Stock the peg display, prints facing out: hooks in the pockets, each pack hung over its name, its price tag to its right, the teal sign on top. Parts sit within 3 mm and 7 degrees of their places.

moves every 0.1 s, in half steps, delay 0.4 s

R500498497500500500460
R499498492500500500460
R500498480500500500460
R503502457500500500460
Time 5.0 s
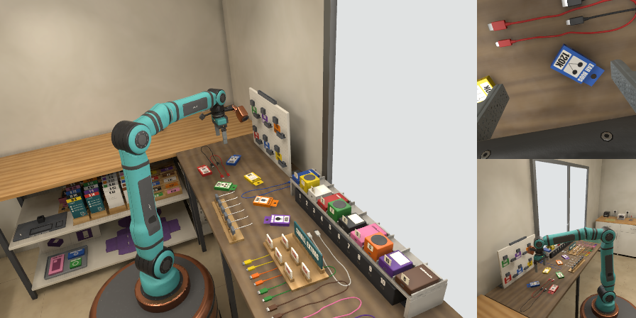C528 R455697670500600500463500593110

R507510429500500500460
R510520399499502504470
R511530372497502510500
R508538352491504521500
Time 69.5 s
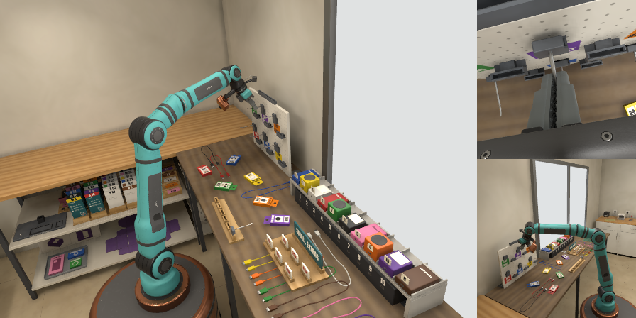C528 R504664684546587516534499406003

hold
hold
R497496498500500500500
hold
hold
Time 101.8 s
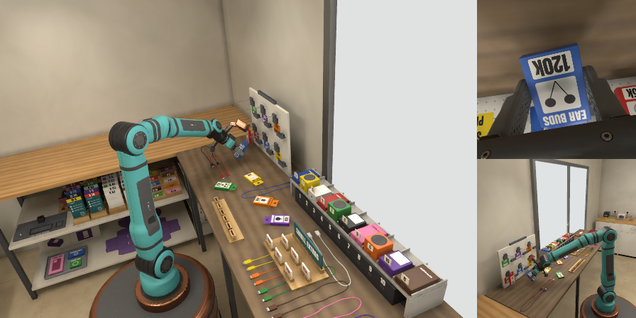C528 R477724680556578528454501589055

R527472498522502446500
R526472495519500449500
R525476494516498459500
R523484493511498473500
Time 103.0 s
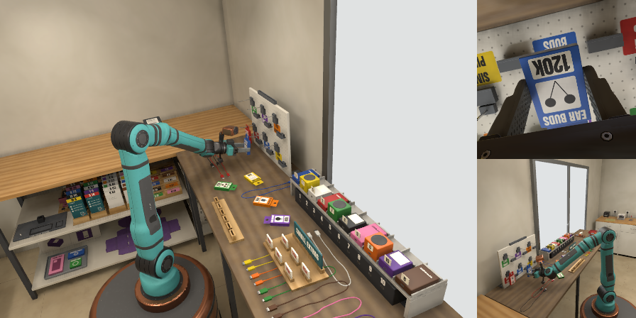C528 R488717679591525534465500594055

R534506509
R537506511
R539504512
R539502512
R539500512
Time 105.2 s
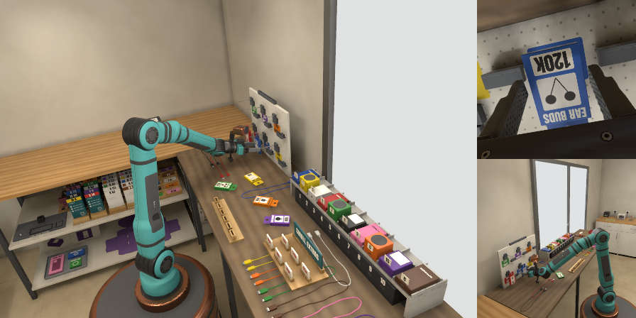C528 R502720684592524532467500594066

R457488467500502503500
R466496453499508504500
R473504434496520515500
R477510422494532528500
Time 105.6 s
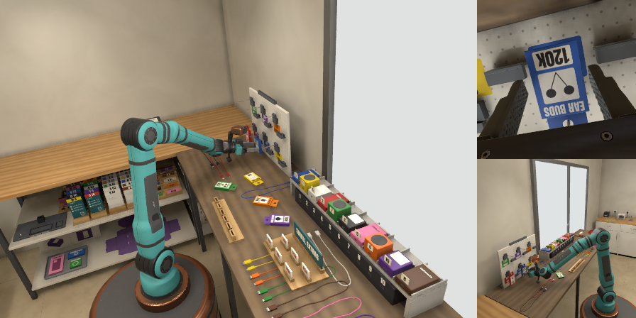C528 R499719683592524532467500594066

R478514417493540542500
R476516416492546552500
R477520419493550561500
R476522420497552566500
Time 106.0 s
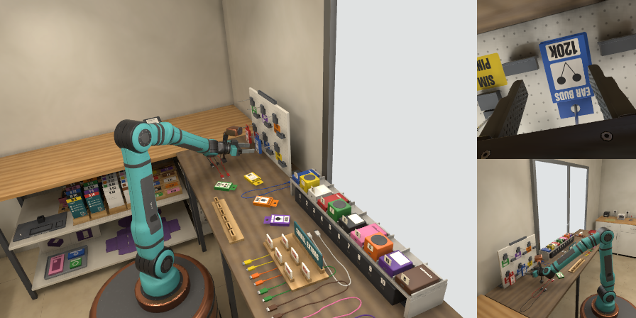C528 R493718676592526529470500595066

R474520422503552568500
R473516424509552570500
R474514426515552569500
R477512429517552569500
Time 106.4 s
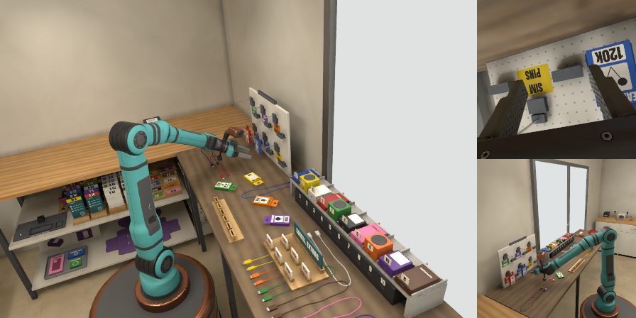C528 R490721663587550506493499600066

R481510430521554567500
R484508432525554565500
R490506434532554563500
R495502438537552559500
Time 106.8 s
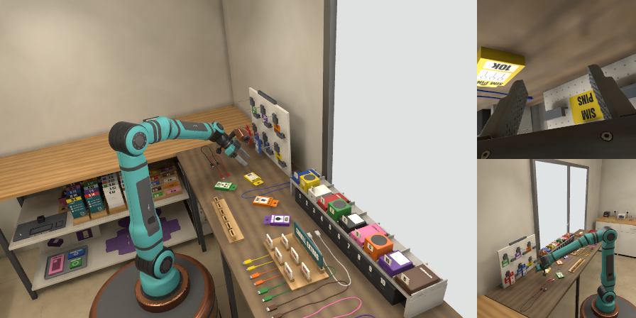C528 R486725651561578487522499597066

R503500441540552556500
R510496445542552553500
R521494450548552550500
R530492452549550545500
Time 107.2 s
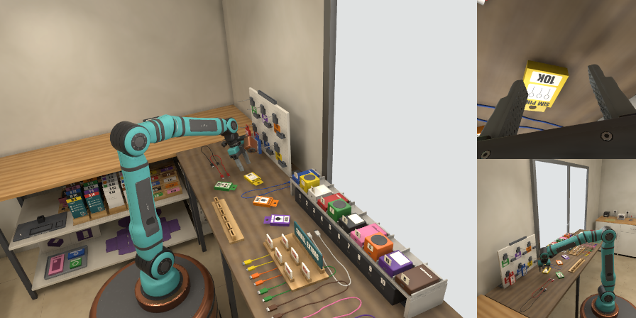C528 R483727641525596486550499587066

R540492455547542537500
R546492457539532528500
R544496466527520518500
R537500475515510509500
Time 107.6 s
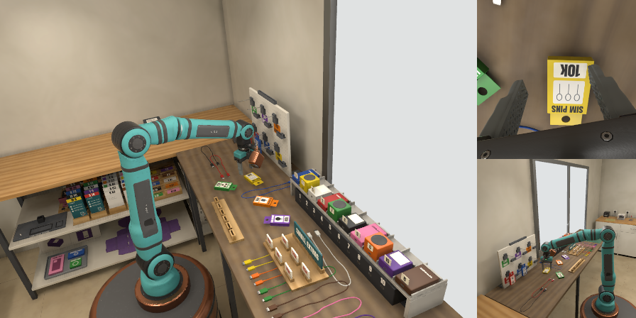C528 R484727632494600507573499568066

R522502484
R511500493
hold
hold
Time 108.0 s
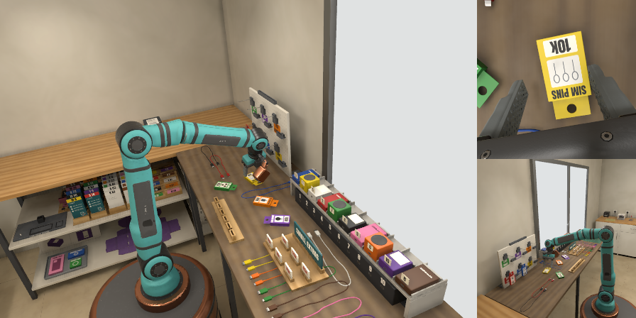C528 R491726625481593533585500552066

R498498499
hold
hold
hold
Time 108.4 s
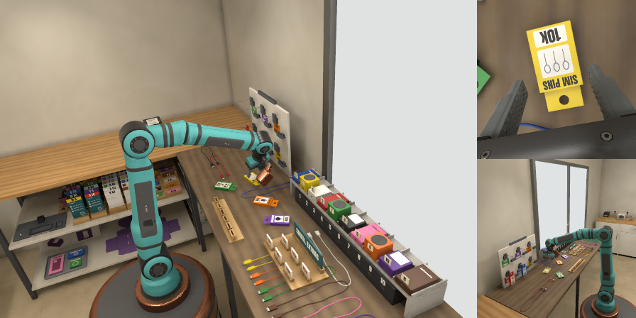C528 R494726623480591536586500551066

R497498500
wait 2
R498508503
R496518505
R494536508
R493548509
R493548509
R495538506
R498522503
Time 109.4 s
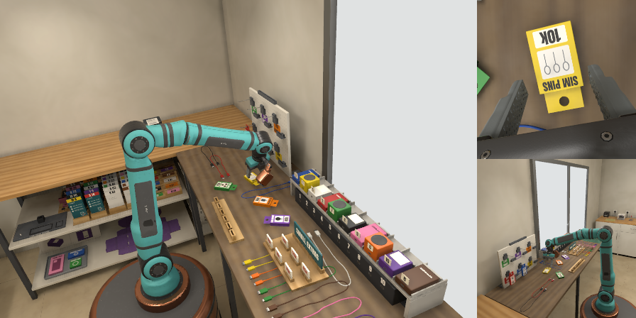C528 R494728624480591535586500551066

R497510500
hold
hold
hold
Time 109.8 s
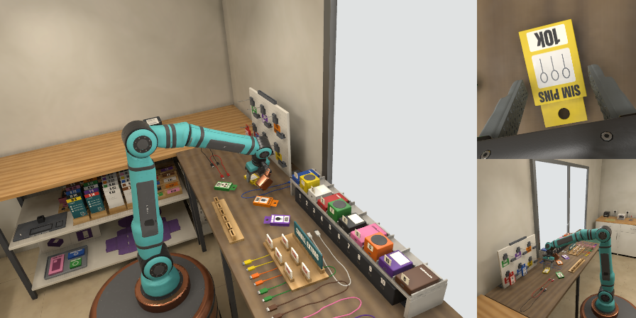C528 R493735625480591536586500551066

R498498499497500500496
hold
hold
R498498499500500500496
hold
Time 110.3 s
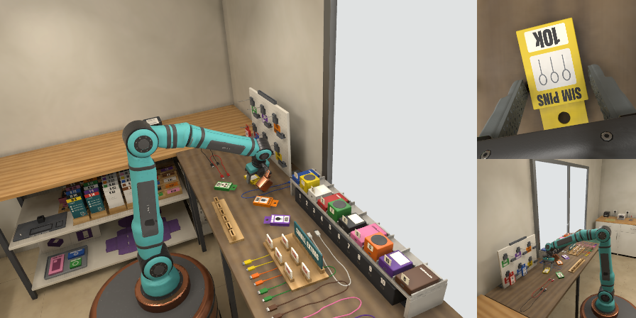C528 R493737626480591535586500551066

R498498499500500500496
hold
R498498499500500500496
hold
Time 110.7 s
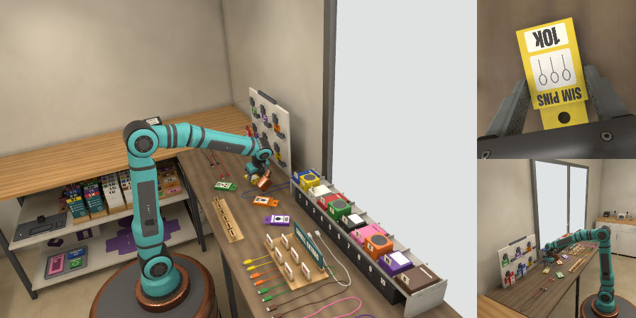C528 R493737626479592534586500551058

hold
hold
R498498499500500500506
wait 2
R500488500
R500476500
R506468495
R514466488497496498500
R529468479487488490500
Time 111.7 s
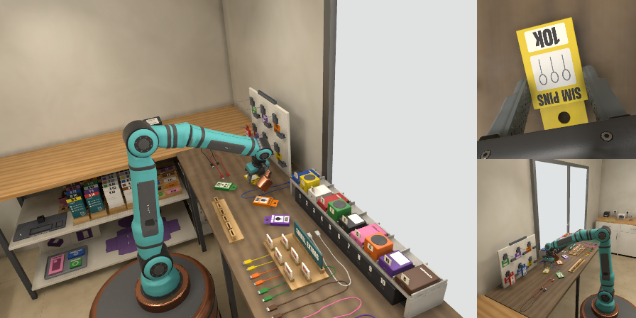C528 R493737626479592534586500551055

R542468472475478483500
R550470465464466472500
R554470463455458463500
R555470462453450456500
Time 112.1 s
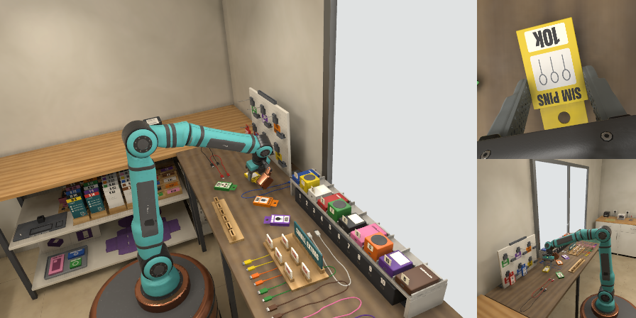C528 R494732625480592534586500551055

R553466465454448452500
R542464475461450452500
R530462488466454453500
R511466506470454451500
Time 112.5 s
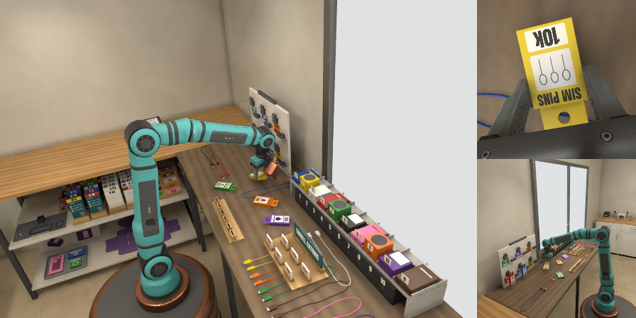C528 R502728619489599512575500566055

R496470522470450447500
R484474533474446442500
R479476540479444438500
R479478544485444435500
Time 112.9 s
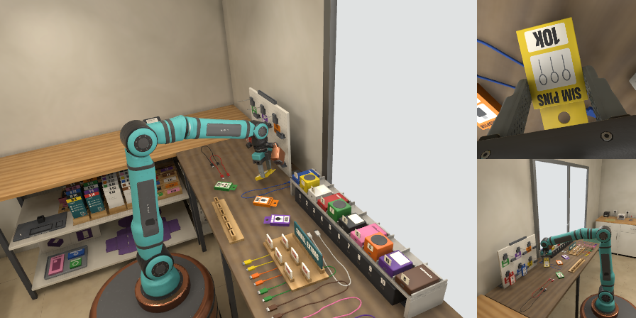C528 R509723616514598490554500584055

R478478548487444435500
R478476551493444434500
R477474556497444435500
R479474557504446440500
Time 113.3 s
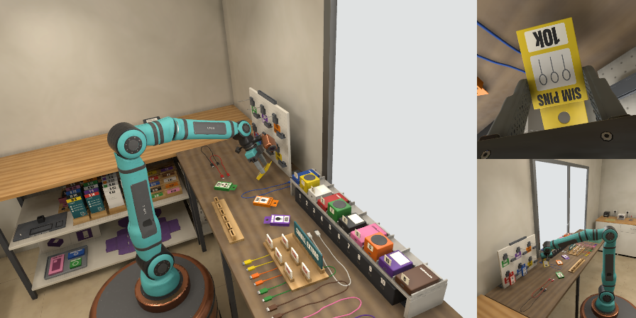C528 R507719621548587485528501596055

R477476558508446448500
R478478564509450459500
R479478567508454471500
R489482560506466482500
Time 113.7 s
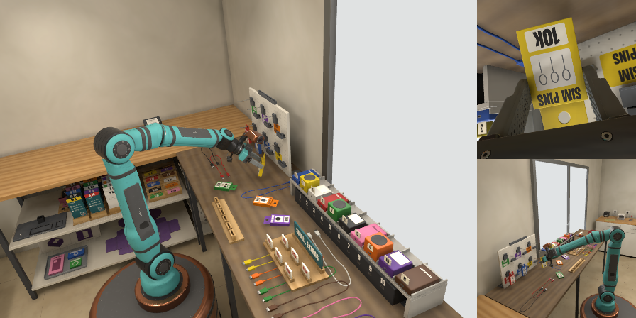C528 R505715629578563501498501600055

R499486547
R504492528502490497500
hold
R500496503
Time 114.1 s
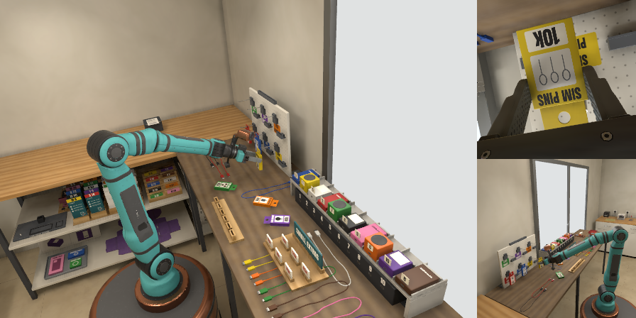C528 R501712639587543525472501596055

hold
hold
R509500502
R518502503
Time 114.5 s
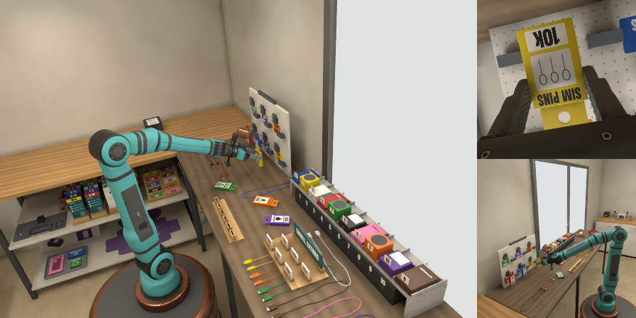C528 R502711644586541531465501594055

R528504506502502501500
R533506510
R537506511
R539504512
R539502512
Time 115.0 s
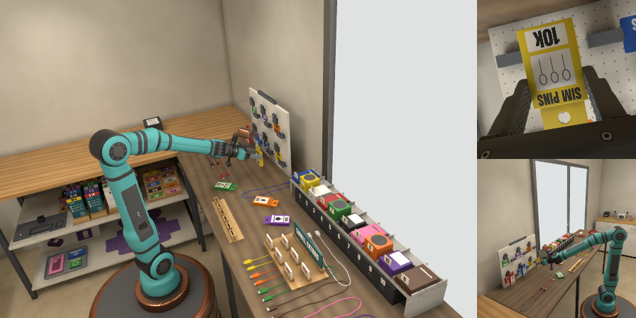C528 R503711644586541531465501594055

R539500512
R534502511
R528506509
R518504506
